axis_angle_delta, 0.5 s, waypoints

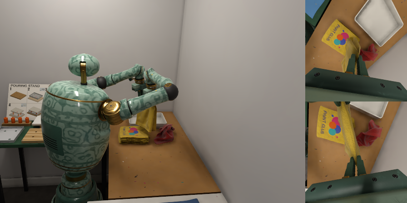R 490 -202 306, 18 -5 -98, 95 -26 18, 8. L 532 -69 304, 15 -7 -99, 94 -30 16, 8. Base. Camera -779 -1053 878, 78 53 -34, 58 -81 7

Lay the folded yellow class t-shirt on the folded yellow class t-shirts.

right position: 0.3 -0.2 -0.1; rotation: -0.16 -0.40 -0.90 10.8; gripper: 0.6
left position: 2.4 -0.8 -0.1; rotation: -0.20 -0.44 -0.88 10.3; gripper: 0.7
base: 0.0 0.0 0.0
